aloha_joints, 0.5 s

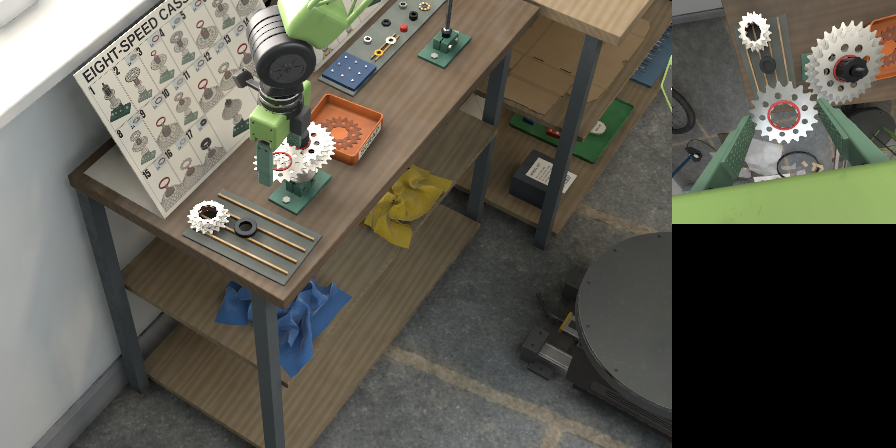R joints -6 42 98 -2 38 41, 893 78 193, 4 -2 -100, -54 -84 0, 82. Torso joints 661. Base. Camera 931 1212 1427, -7 -63 -78, -99 10 1
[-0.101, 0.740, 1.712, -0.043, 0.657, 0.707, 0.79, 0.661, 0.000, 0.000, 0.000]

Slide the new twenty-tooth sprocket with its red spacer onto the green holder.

[-0.015, 0.697, 1.783, -0.035, 0.625, 0.587, 0.74, 0.661, 0.000, 0.000, 0.000]
